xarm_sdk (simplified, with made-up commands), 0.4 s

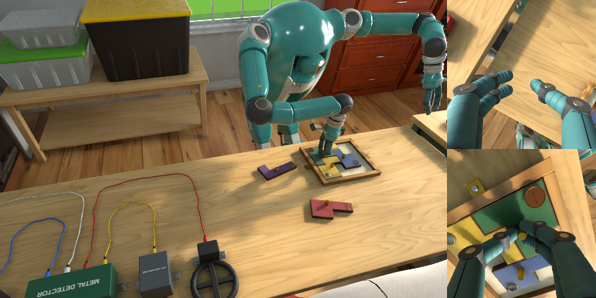R 420 -74 760, -3 -1 -100, -83 56 2, 2, tips 0 -13 144, 12 5 146, -12 8 146. L 518 326 917, 38 7 -92, 29 -96 4, 24, tips 0 21 145, 12 -20 146, -12 -20 146. Base. Camera 1004 -807 1537, -67 32 -67, 42 91 1
right.set_servo_cartesian([419.5, -74.0, 759.9, 178.8, -1.3, -123.8])
right.set_gripper_position(17)
right.move_thumb(0.0, -13.0, 144.4)
right.move_index(11.5, 5.4, 146.2)
right.move_middle(-11.5, 7.7, 146.0)
left.set_servo_cartesian([518.2, 325.6, 916.9, 177.4, -22.6, 17.6])
left.set_gripper_position(159)
left.move_thumb(0.0, 21.0, 145.3)
left.move_index(11.5, -19.6, 146.3)
left.move_middle(-11.5, -19.6, 146.5)
base.move(0.0, 0.0, 0.0)

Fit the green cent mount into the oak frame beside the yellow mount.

right.set_servo_cartesian([419.7, -73.8, 758.1, 178.8, -1.4, -123.8])
right.set_gripper_position(0)
right.move_thumb(0.0, -6.8, 142.1)
right.move_index(11.5, 3.4, 145.5)
right.move_middle(-11.5, 0.1, 142.9)
left.move_thumb(0.0, 21.4, 145.5)
left.move_index(11.5, -20.2, 146.6)
left.move_middle(-11.5, -20.3, 146.5)
